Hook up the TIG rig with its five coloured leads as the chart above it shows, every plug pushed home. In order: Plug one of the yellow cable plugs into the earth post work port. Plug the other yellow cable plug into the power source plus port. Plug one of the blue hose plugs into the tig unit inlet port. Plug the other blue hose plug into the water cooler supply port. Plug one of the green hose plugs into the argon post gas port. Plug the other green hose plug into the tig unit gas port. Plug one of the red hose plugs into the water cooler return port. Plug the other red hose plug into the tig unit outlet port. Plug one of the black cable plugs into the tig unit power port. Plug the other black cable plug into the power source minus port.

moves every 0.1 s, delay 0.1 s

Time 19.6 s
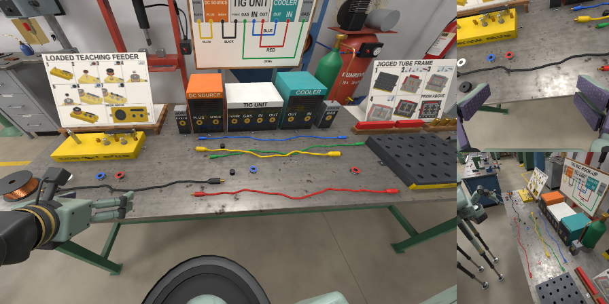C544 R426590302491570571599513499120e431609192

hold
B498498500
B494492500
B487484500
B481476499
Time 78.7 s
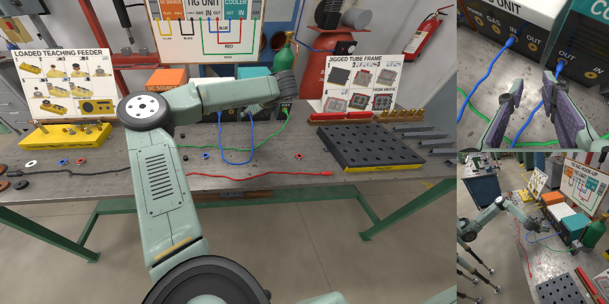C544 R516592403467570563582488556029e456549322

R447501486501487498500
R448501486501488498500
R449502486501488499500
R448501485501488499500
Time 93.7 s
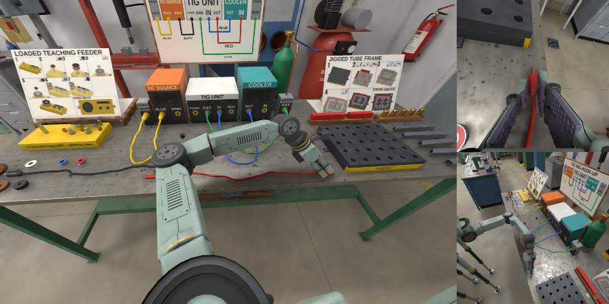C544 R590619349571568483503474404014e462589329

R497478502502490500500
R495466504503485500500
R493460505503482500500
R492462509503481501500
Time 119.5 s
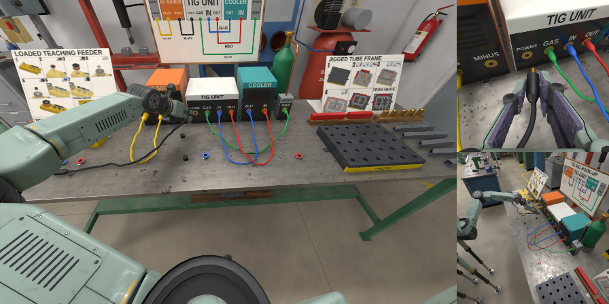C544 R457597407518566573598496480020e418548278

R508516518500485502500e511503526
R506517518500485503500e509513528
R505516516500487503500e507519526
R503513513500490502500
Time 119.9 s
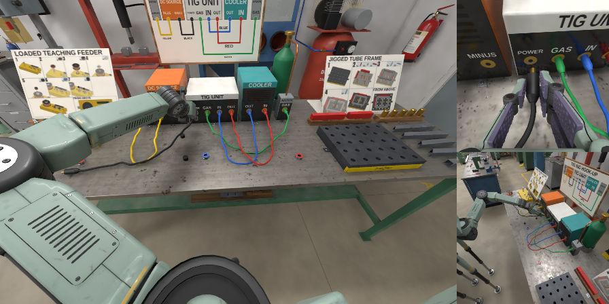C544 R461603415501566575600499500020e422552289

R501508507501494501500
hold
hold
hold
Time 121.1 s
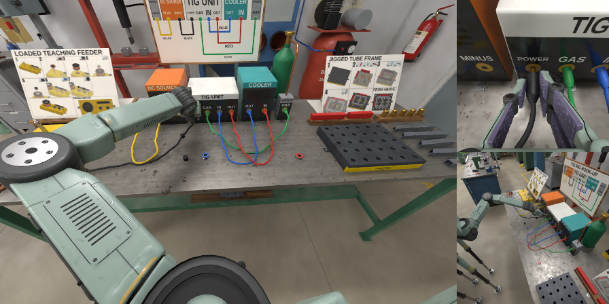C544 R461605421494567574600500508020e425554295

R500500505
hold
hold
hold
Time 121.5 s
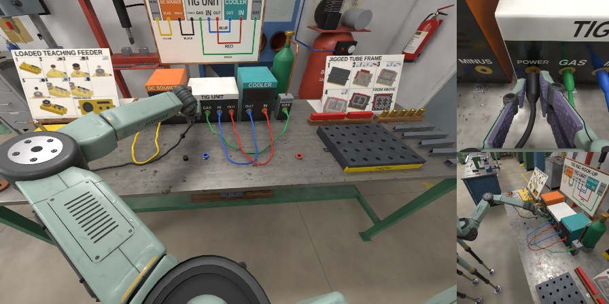C544 R461605422494567574600500508020e425554296

R499501505
R499501508
R498501509
R498501510
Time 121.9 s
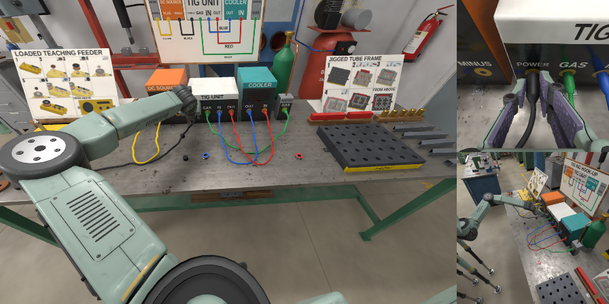C544 R461605424494568573600500508020e426555297

R497502511
R497502511
hold
hold
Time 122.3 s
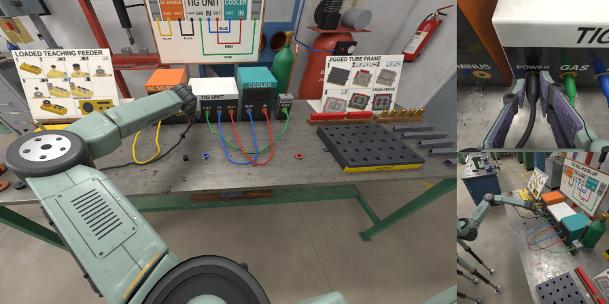C544 R460605425494569573600500508020e427555299

R499500505
R500500501
R500499499
R501499498
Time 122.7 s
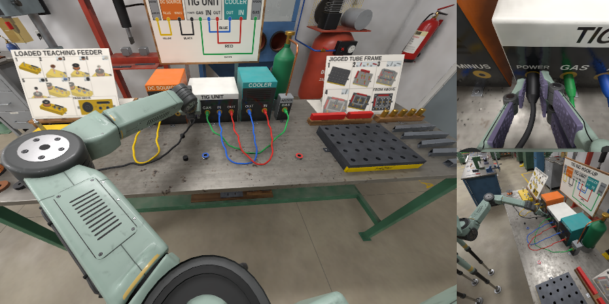C544 R460605424494568573600500508020e426555297

hold
hold
R500499498500500500510
R500499498500500500509
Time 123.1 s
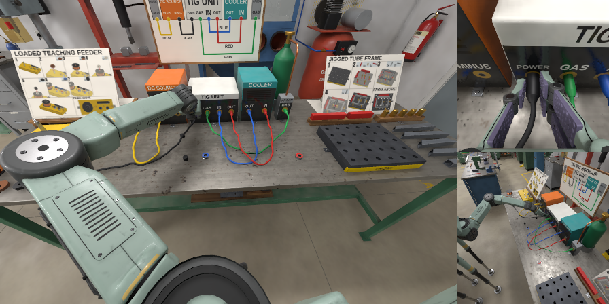C544 R461605424494567574600500508021e426555297

hold
R500500500
R500499499
R500489493
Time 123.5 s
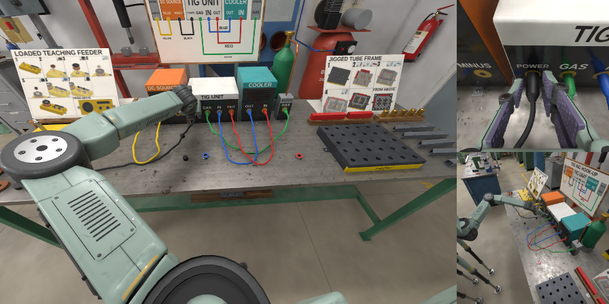C544 R461605424494567574600500508030e426555297

R499479486500498500500
R493472477500494499500e492488481
R485472470500490498500e487493475
R472480466500486498500e485495471
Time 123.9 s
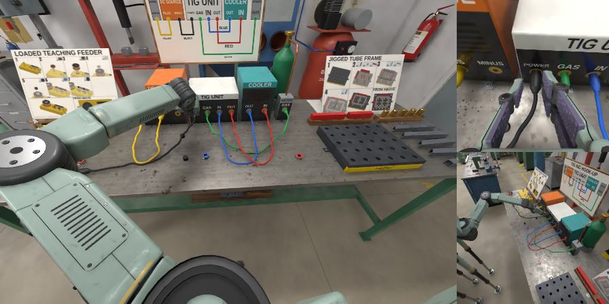C544 R458595415489567573599499516030e423550289

R464489465501483498500e483506472
R458497465501480498500e484509473
R456502466501480497500e487504473
R456505468501480498500
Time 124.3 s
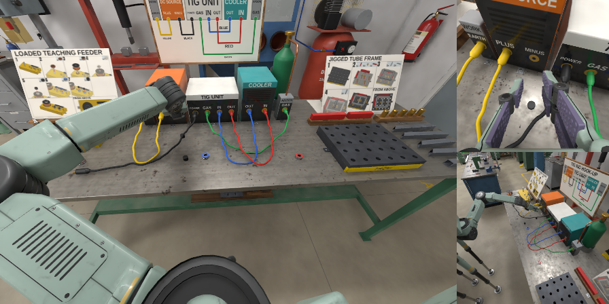C544 R442592400473566570591495541030e416552278

R455506468501480498500
R456506468501480498500
R456506467501480498500
R456506467501480498500
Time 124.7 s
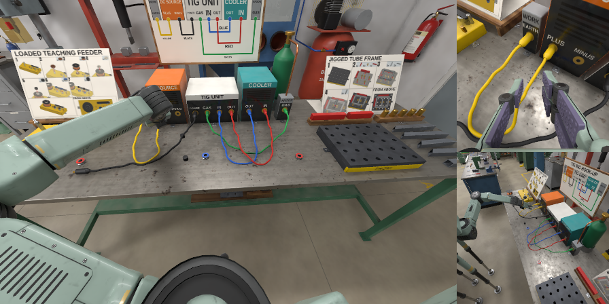C544 R424594387456566561576491564030e413552267

R457506468501481498500
R457506468502481499500e497498480
R457505469502481499500
R456505467502480499500
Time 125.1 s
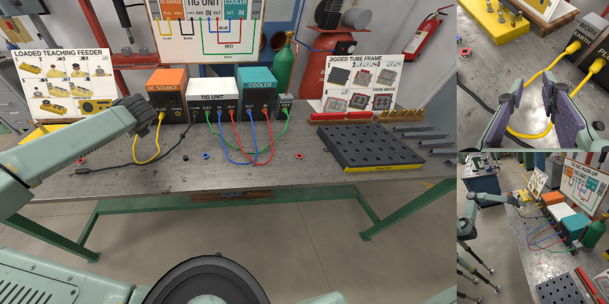C544 R406597373442566549556487582030e411552258

R456506468502480499500
R458508470502480499500
R460510471502480499500
R462513472502480500500
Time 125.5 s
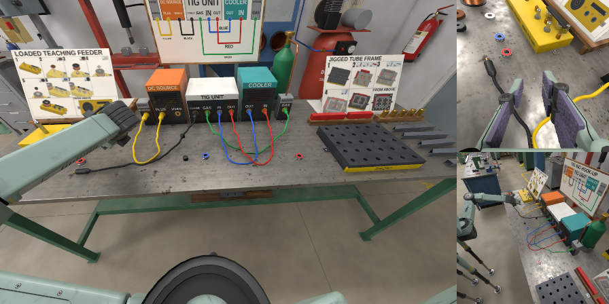C544 R388600360432565533530484594030e410554252

R465515474502480500500
R469518476502481500500
R471519478502481500500e499506503
R477517483502485501500e499506505
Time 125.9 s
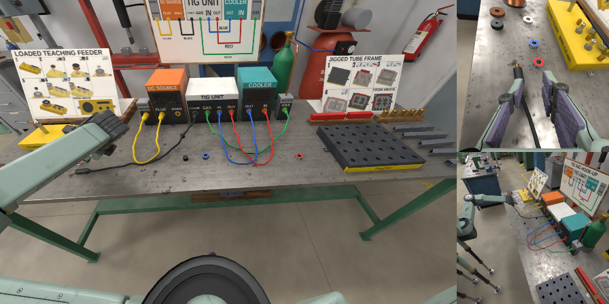C544 R375607350425565515503480598030e409558251

R485511489501490501500
R493506495500495500500
R498501499500498500500
R500500500
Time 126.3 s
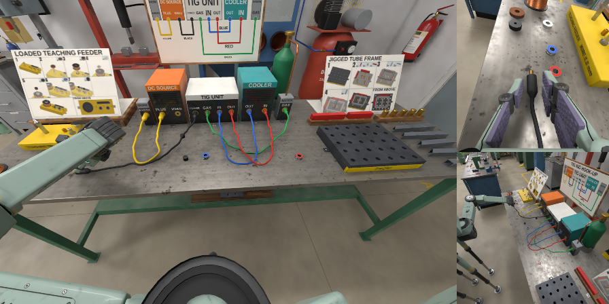C544 R370610347424564508494479598030e409559252

hold
R499501500
R494506501500498500500
R489512502500495500500
R489516502
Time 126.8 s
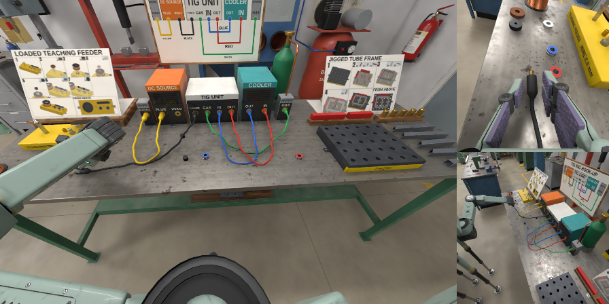C544 R369612347424564507492479597030e408561254

R494515502500498500500
R497514502
R498512503
R499508502
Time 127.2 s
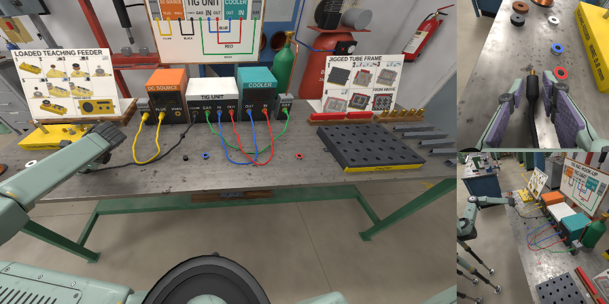C544 R366618348423564504488479597030e408565256

R500503501
hold
R500500500500500500470
hold
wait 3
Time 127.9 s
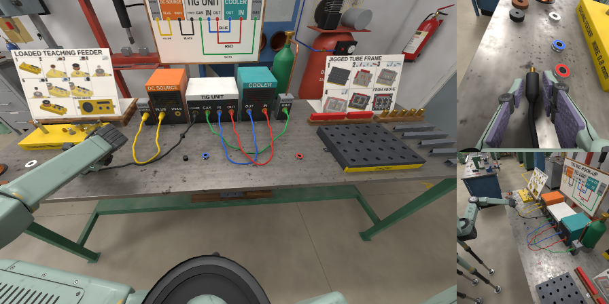C544 R366619348423564504488479597030e408565257

hold
hold
hold
hold
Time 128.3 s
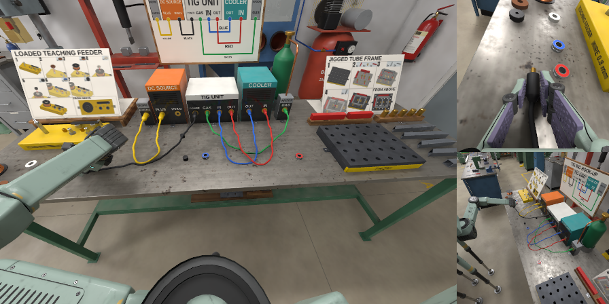C544 R366619349423564505488479597021e408565257

hold
hold
hold
R502492498499505500500
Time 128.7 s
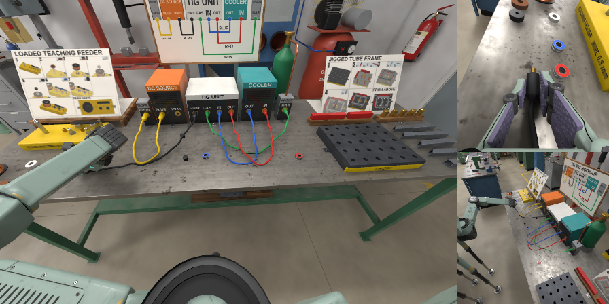C544 R366619349423564505488479597020e408565257

R504482496499510500500
R505471494498515500500
R507466494498518499500
R509463495498519500500
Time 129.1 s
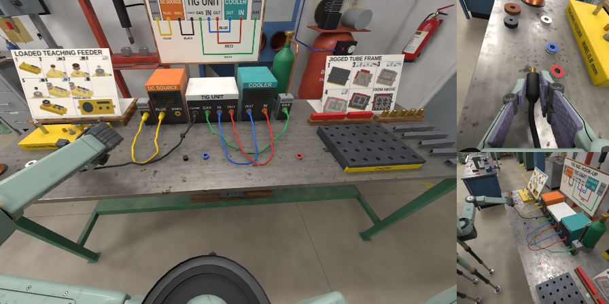C544 R368611347425564515504482598020e409559246

R511464497498520500500
R515466500497520500500
R520466502497520500500
R527468507497520500500
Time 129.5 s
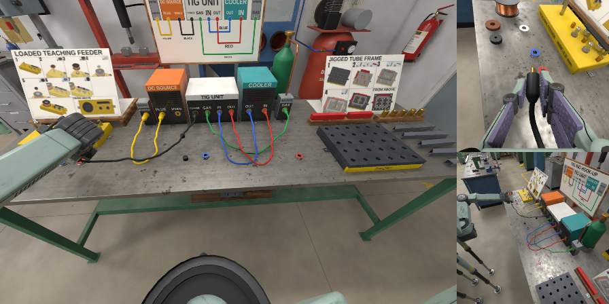C544 R373596346432565533532485594020e412552234

R533470513497520500500
R538475518497518499500e499502501
R542479521497517499500e497506509
R544481524498517499500e498501513
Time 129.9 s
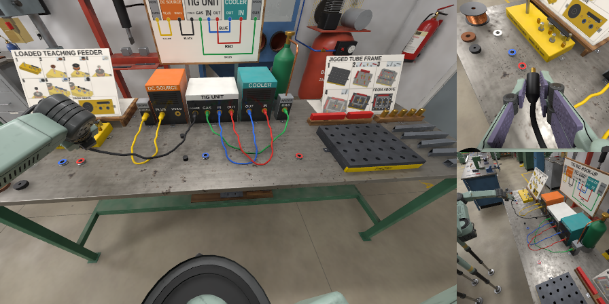C544 R388584351443567547556489582020e412550233

R546481525498516500500
R546482525497516500500
R546483524497516500500
R547482525497517500500
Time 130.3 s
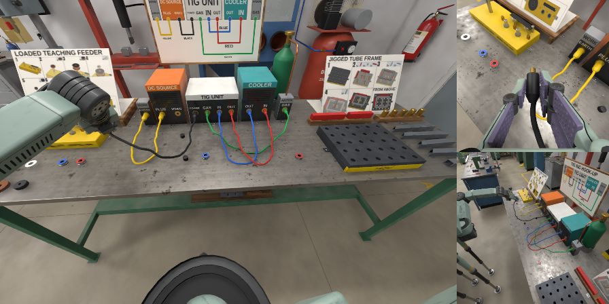C544 R406577362455569556573492568020e413547241

R547481525498516500500e497506529
R545482524498516500500e498508533
R545483524498516500500e502501531
R545482525498516501500e506493531
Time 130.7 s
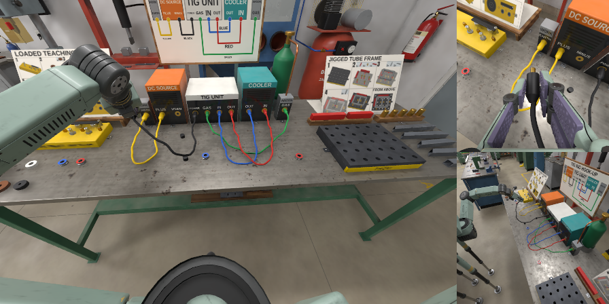C544 R426569372469572563587495549020e413547253

R546484527498516501500
R539496531498516501500
R531509534500515502500
R518524536501512502500
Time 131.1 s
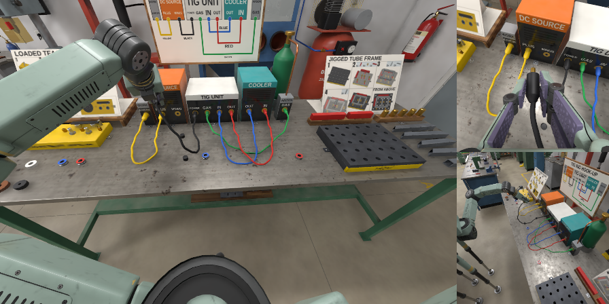C544 R443565384483573566596498528020e415546268

R504534533502508501500
R495540530503506501500
R492543529504505501500
R491542529504504501500
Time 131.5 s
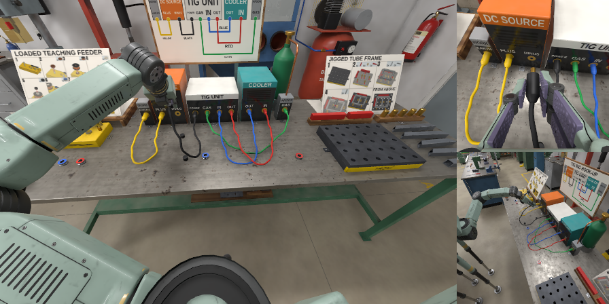C544 R445580398489571569599499517020e414556276

R491542529503504501500
R491542528503504501500
R492542527503503500500
R493534522503503500500
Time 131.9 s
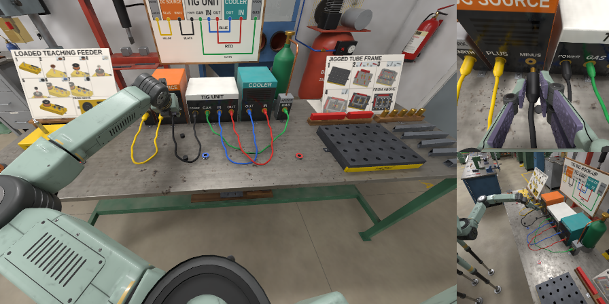C544 R442597410493568573599500510020e415568282

R495523515
R496512507501501501500
R498504502
hold
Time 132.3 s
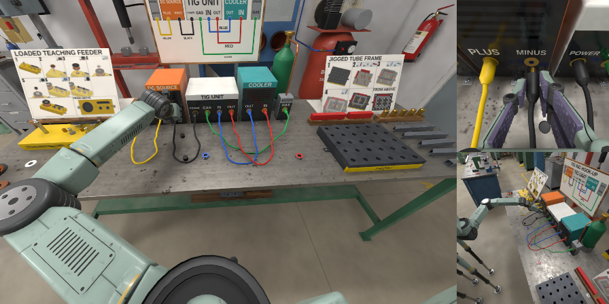C544 R440605416494567574600500508020e415572284

hold
R499500503
R498499506500499499500
R499499507
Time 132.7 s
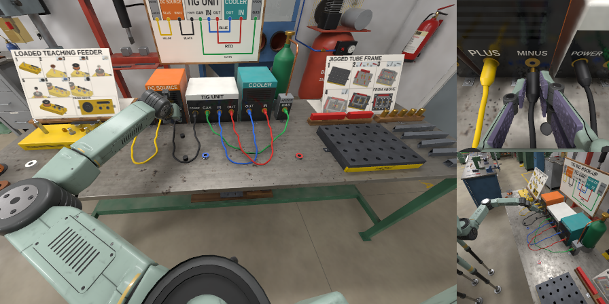C544 R439605417494567574600500508020e416572285

R499499506
R499500505
R499500505
R499500505
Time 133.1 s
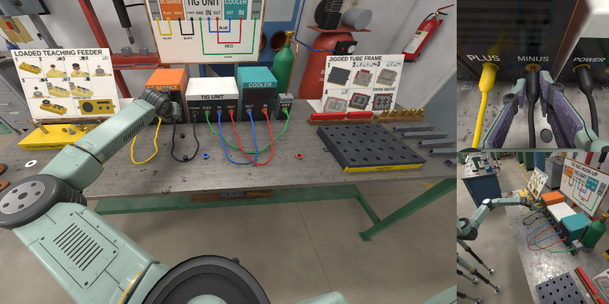C544 R439605419494567574600500509020e417572287

R500500505
hold
hold
hold
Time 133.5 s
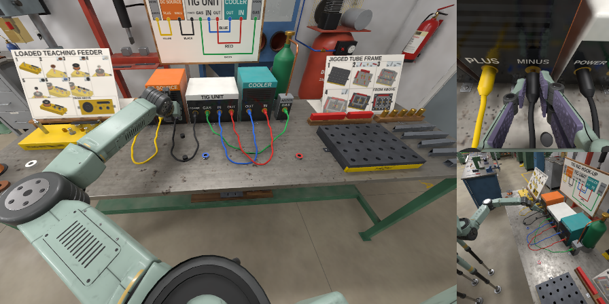C544 R439605420494567574600500509020e417572289

R499500504
R499501508
R498501510
R497501509
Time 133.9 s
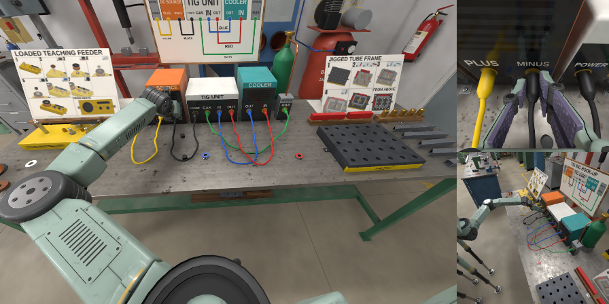C544 R439605422494567574600499508020e418573290

R497502510
R497502510
R497501509
R498501508
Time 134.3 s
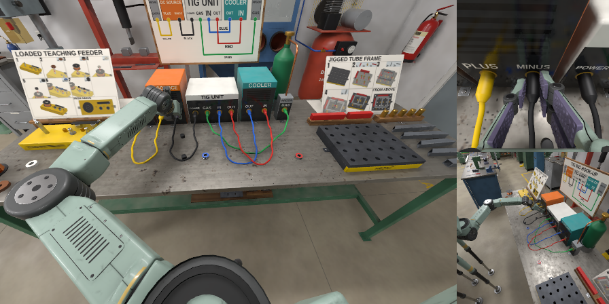C544 R439606423495568573600499508020e418573292

R499500504
R500500501
R500499499
R500499498
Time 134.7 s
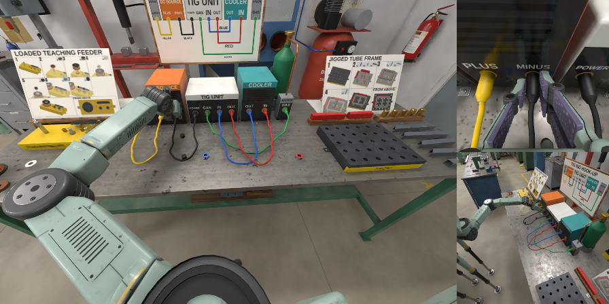C544 R439605422494567574600500509020e418572290

R500499498
hold
hold
R500499498500500500510
R500499498500500500509
